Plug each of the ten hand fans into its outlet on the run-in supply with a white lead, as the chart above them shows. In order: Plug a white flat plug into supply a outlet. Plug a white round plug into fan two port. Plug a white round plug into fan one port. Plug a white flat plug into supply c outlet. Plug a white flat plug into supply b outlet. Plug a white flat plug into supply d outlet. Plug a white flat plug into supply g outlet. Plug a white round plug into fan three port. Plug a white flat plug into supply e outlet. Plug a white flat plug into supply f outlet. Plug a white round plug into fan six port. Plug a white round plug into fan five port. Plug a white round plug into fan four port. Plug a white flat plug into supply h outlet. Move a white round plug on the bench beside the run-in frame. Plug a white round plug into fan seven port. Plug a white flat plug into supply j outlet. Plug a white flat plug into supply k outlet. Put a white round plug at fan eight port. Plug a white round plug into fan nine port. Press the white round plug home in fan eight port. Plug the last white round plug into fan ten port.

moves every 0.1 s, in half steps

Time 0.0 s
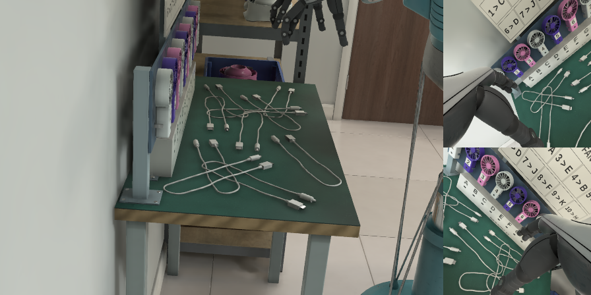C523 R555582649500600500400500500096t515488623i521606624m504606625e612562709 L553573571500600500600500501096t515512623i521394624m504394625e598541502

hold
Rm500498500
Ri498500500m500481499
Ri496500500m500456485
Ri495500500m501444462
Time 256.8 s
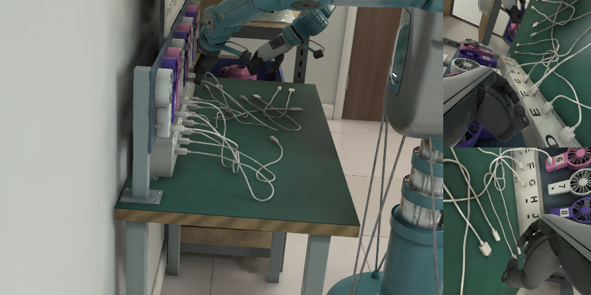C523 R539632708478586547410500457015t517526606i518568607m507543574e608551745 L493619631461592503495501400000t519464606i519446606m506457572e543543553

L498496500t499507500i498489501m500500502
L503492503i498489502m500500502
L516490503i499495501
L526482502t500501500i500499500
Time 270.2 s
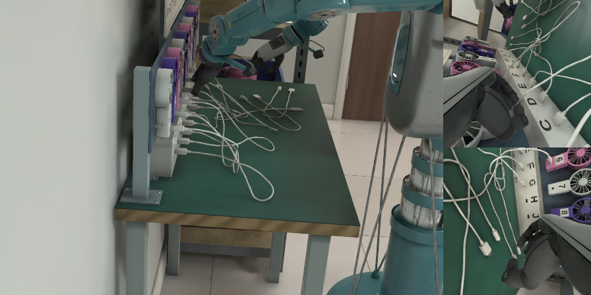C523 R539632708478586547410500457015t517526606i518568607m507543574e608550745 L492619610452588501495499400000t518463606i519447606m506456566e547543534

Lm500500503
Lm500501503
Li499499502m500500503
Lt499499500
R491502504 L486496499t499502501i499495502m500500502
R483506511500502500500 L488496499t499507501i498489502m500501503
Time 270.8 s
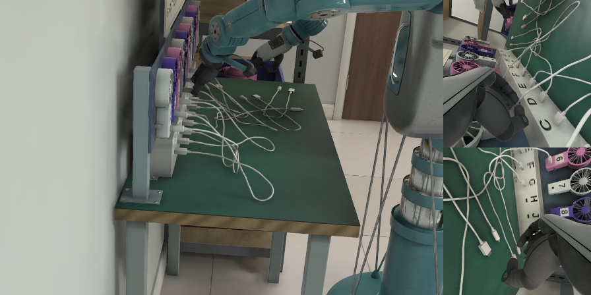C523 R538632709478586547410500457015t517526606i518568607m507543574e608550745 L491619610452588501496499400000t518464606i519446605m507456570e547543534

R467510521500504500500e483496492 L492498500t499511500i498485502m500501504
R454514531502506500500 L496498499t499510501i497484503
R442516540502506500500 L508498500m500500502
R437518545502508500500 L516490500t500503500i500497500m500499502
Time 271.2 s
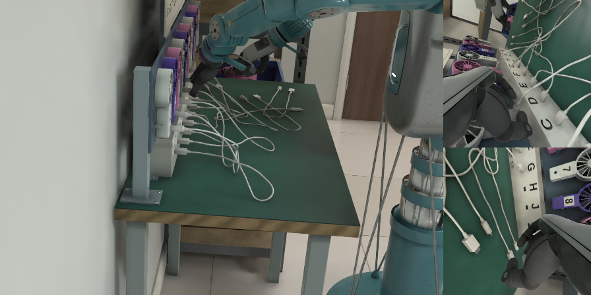C523 R527636716480585548408501461015t517526606i518568607m507543574e603551743 L492618610452588501496499400017t517475607i517430608m507457573e547542533

R432516547502508500500 L523484499
R435516545502508500500e462506475 L529480496
R442516540502508502500e464506476 L540474486500498500500
R451512534502506502500 L551470474500496500500
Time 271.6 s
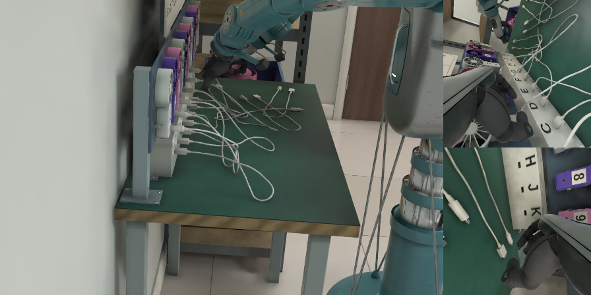C523 R514639725483585551406500467015t517526606i518568607m507543574e596552738 L499613608451587501497499400018t517476606i517430608m507456575e549538529

R466508525502504500500 L555464457500494500500
R476504515 L556460443500492500500
L553460436500492502500e552484423
R498502502 L550464439500492500500
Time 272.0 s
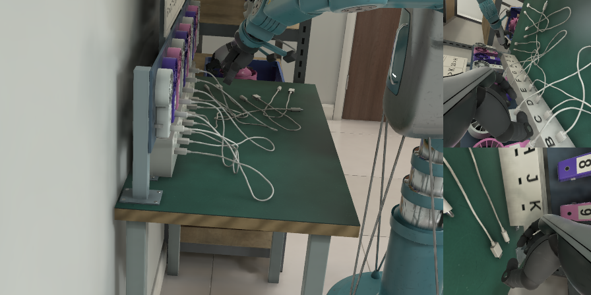C523 R510640728483584551405501468015t517526606i518568607m507543574e592553735 L510605596450587498503499400018t517476606i517430608m507456575e558536514

L539472453500494500500
L525480469
L512490484
hold
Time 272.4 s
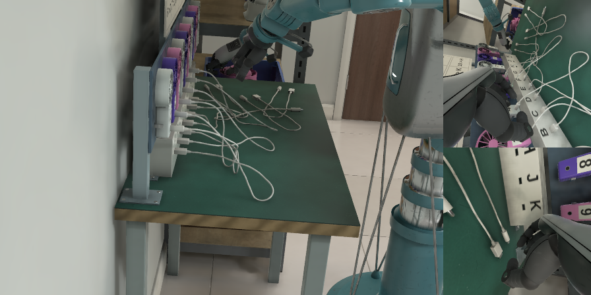C523 R510640728483584551405501468015t517526606i518568607m507543574e592553735 L515601590450587497505500400018t517476606i517430608m507456575e565534506

hold
hold
hold
R498512500
R496528499502502502500
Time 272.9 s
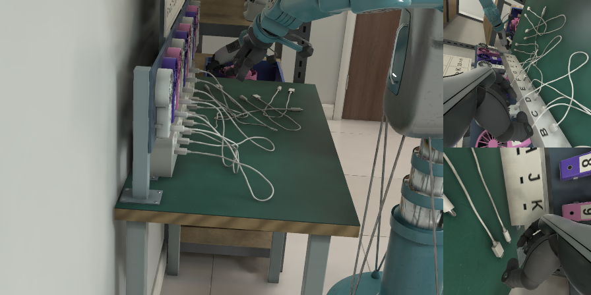C523 R510642728483584552405501468015t517526606i518568607m507543574e592554735 L515601590450587497505499400018t517476606i517430608m507456575e565534506

R497540497
R497544497
R498538500
R502528500
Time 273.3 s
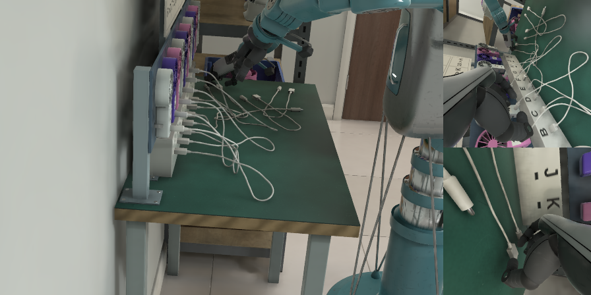C523 R509650728483584552405500469015t517526606i518568607m507543574e591561732 L515601590450587497505499400018t517476606i517430608m507456575e565534506

R504516501
R506510501
hold
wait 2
Rt500505501i500496501
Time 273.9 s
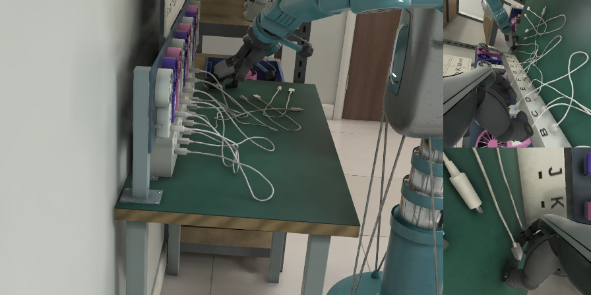C523 R510652728483584552405500469015t517526606i517568607m507543574e591563732 L515601590450587497505499400018t517476606i517430608m507456575e565534506

hold
Ri500496500
Ri501495500
Ri501495500
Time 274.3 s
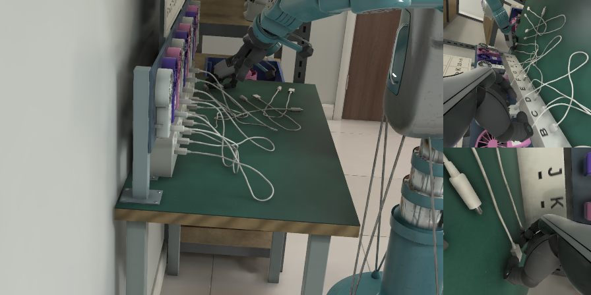C523 R510652728483584552405500469008t517530607i518564608m507543574e591563732 L515601590450587497505499400018t517476606i517430608m507456575e565534506

Rt501502500i501495500
Rt500502500i500495500
Ri499500500
Rt501507496i501493496m500500499
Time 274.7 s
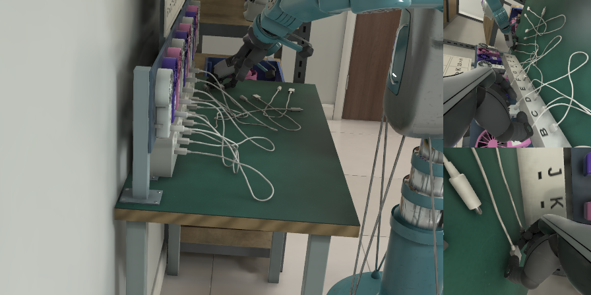C523 R510652728483584552405500469005t517532607i518561608m507543574e591562732 L515601590450587497505499400018t517476606i517430608m507456575e565534506

Rt502515491i503486491m500500497
Rt503521488i504480487
R502504500m500500497
R502498500t503521488i505479487m500500497
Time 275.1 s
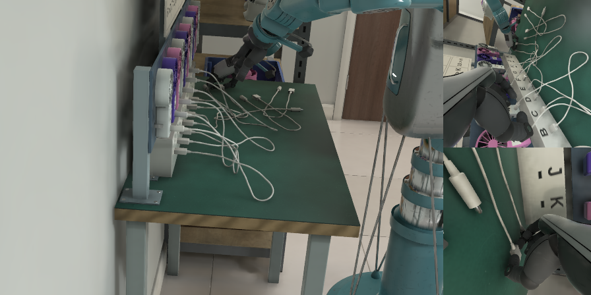C523 R510652728483584552405500469004t518533606i519560607m507543571e591563732 L515601590450587497505499400018t517476606i517430608m507456575e565534506

R502488500m500500497
R502470500500498500500t503520488i504480487m500500497
R500456498500492500500t501517491i503484490m500500497e503464515
R498448491500482500500t500513493i503487493m500500497
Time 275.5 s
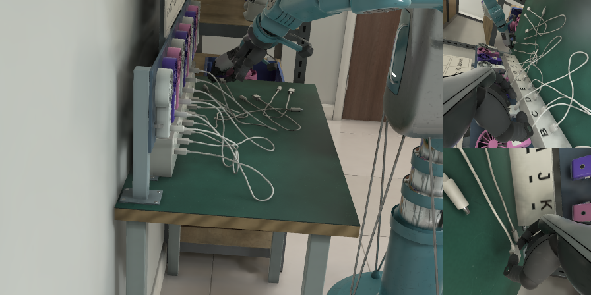C523 R510645728480584551406500465004t519533607i520560608m507543567e592558734 L515601590450587497505499400018t517476606i517430608m507456575e565534506

R496442483500472500500t500510495i502490495m500500497
R494444472500466500500m500500497
R492450463500464500500i499490494m500501498
R490458453500462500500
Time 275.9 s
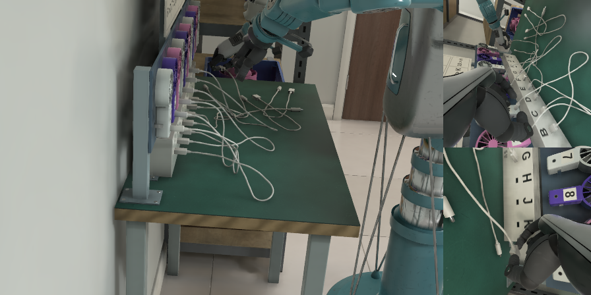C523 R508633721468583545418500443004t518533607i519560608m507544563e595549738 L515601590450587497505499400018t517476606i517430608m507456575e565534506

R490468444498462500500
R489478440498462498500
R487488438500462498500
R486496435500464500500
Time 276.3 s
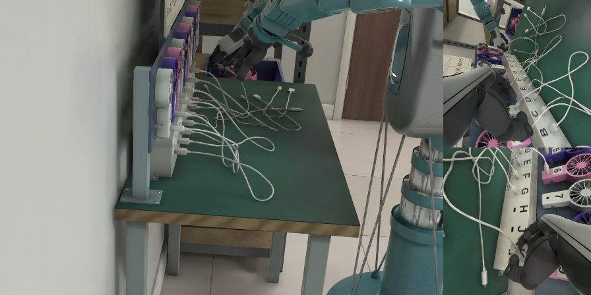C523 R505629708457584534437500422005t518532607i519560608m507544563e591543735 L515601590450587497505499400018t517476606i517430608m507456575e565534506

R487502436500464500500
R487508436498464500500
R487512438498462500500
R489518440500462500500
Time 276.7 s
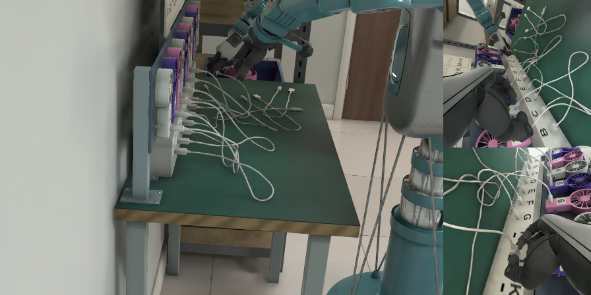C523 R502631694450584521461500408005t518532607i519560608m507544563e585543729 L515601590450587497505499400018t517476606i517430608m507456575e565534506

R488522442500464500500
R490530444500466500500
R489536446500464500500
R489536457500468500500t501511494i502488493m500501499
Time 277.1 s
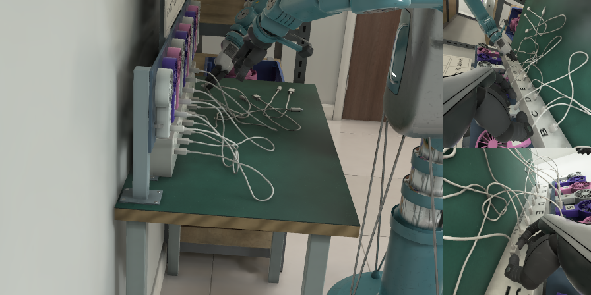C523 R500638681446584507486500401005t518532607i519560608m507544563e578548720 L515601590450587497505499400018t517476606i517430608m507456575e565534506

R484530472500476500500e483542466
R478520487500486502500t501510495
R478510497500494500500t501512494i501487492
R482502500t501511494
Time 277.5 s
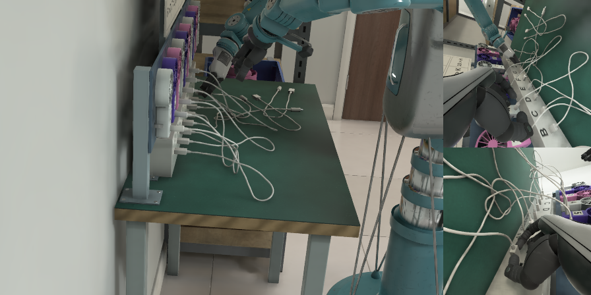C523 R496641679445584502496500400005t518532607i518560608m507545562e575555713 L515601590450587497505499400018t517476606i517430608m507456575e565534506

Rt501510495i501489494
hold
hold
hold
R496498501499494504500
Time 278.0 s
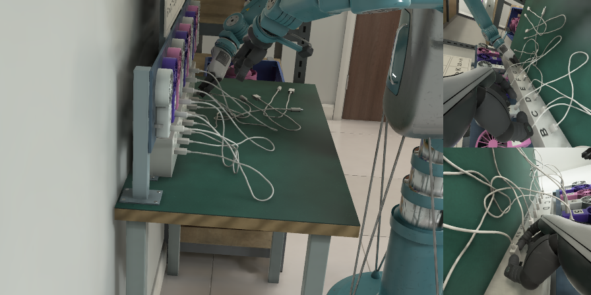C523 R495641679445584502495500400005t518532607i518560608m507545562e574556712 L515601590450587497505499400018t517476606i517430608m507456575e565534506

R491498502499488506500e505524497
R493500503499490504500e505524497
R495502503t501511494i503488493
R496500501t501510495
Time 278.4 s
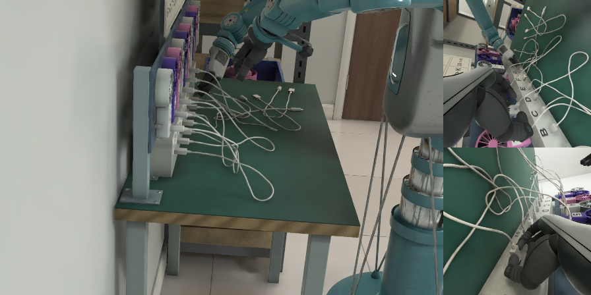C523 R494641679443582498502499400005t518532607i519560608m507545562e575559712 L515601590450587497505499400018t517476606i517430608m507456575e565534506

R496500501i502489493
R494500499
hold
R494500501
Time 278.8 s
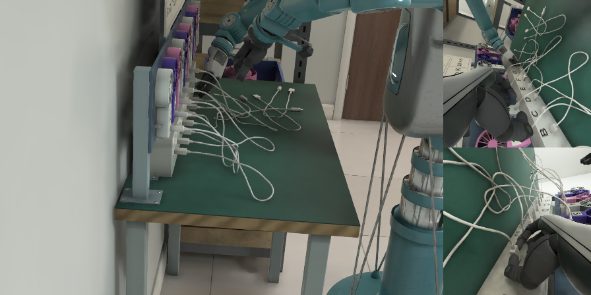C523 R493641679443582498502499400005t518532607i520560608m507545562e574560710 L515601590450587497505499400018t517476606i517430608m507456575e565534506

R491500504
R487498501t501511495i501488493
R485498501t501513493i502486492
R483498502t500515492i502484491
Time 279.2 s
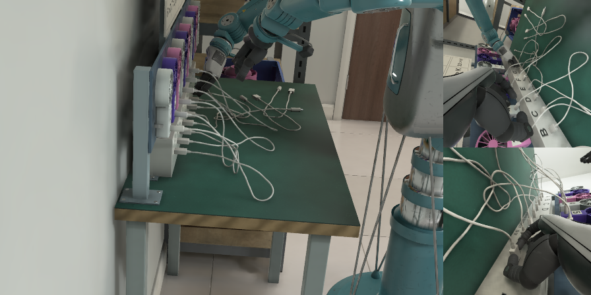C523 R492641679444582498502499400005t519532607i518560608m507545562e574561708 L515601590450587497505499400018t517476606i517430608m507456575e565534506

R481498504t500518490i504483489
R479498504t500520489i504481487
R479498504t500522487i505479485
Ri505479486
